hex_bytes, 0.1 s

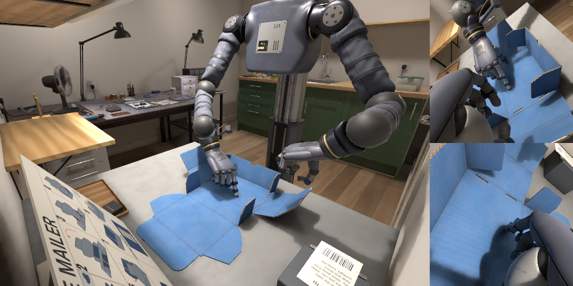R 35 428 631, -1 100 0, 61 1 -79, 72, tips 14 -11 123, 15 109 122, 6 43 75, -10 40 66, -22 39 60. L 208 311 496, -12 99 11, 75 16 -64, 13, tips 17 -27 107, 17 -67 108, 6 -43 74, -10 -40 66, -22 -39 59. Base. Camera 440, 0 39 92, 100 0 0

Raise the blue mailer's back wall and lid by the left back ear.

8B97D27B681F80480A70A80080080080080080080080080080080080080080080072076984E7DA804823DCF800800800800800800800800800800800800800800800800800800
